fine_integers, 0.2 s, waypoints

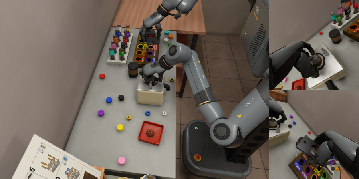R 540 -171 1016, 1 0 -100, 94 33 1, 52, tips 17 9 124, 26 78 125, 6 77 125, -14 43 57. L 511 55 932, 0 0 -100, -100 -2 0, 18, tips 17 -22 107, 26 -69 108, 6 -45 64, -13 -42 57. Base. Camera 472 717 1642, 12 -64 -76, -99 -16 -2
54015,-17106,101578,18086,25605,101,5190,1714,925,12380,2637,7802,12488,560,7728,12483,-1353,4261,5678,51070,5465,93159,22423,-21973,-25,1836,1654,-2244,10745,2603,-6933,10835,560,-4526,6385,-1348,-4205,5660,0,0,0

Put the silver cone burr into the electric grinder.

53992,-17117,101621,18084,25603,104,3812,1887,3094,12166,2635,6770,12361,560,6725,12242,-1345,4270,5680,51001,5505,92403,22391,-22000,16,289,1825,-3032,10510,2603,-6022,10499,560,-4477,6449,-1331,-4163,5693,-12,-1,7
